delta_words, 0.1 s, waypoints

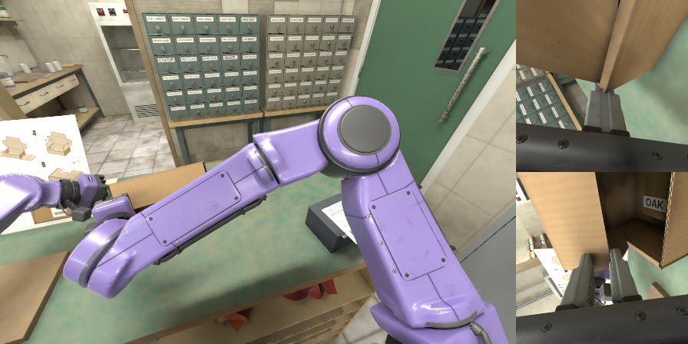R -292 318 292, -52 39 76, 18 92 -36, 22. L -383 400 423, 49 61 63, -58 76 -29, 0. Base. Head -25 37. Camera 467, 0 60 80, 100 0 0

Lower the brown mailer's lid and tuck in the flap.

R right 6 down 33 near 12 tipnear 16 tipright 8 close 4 L right 0 tipaway 0 B500500500 E500500
